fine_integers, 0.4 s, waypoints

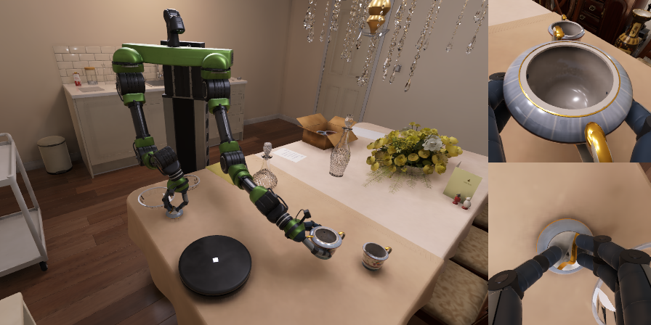R 482 120 38, 13 -19 -97, 7 -98 20, 15, tips 0 -17 145, 12 15 146, -12 15 146. L 655 728 97, -2 91 -41, 100 2 0, 84, tips 0 50 145, 12 -52 146, -12 -51 146. Camera 1352 495 735, -89 -8 -45, -11 99 5
48165,12030,3819,29409,1251,1867,1455,0,-1684,14478,1152,1498,14637,-1151,1464,14649,65510,72756,9681,-14919,-15291,-9641,8397,0,4959,14530,1152,-5202,14638,-1151,-5094,14635

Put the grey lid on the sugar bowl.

48200,12036,3624,29410,1257,1877,681,0,-1437,14552,1151,1006,14614,-1151,1237,14637,65520,72744,9720,-14919,-15288,-9641,6916,0,3089,14441,1152,-3704,14642,-1151,-3502,14633
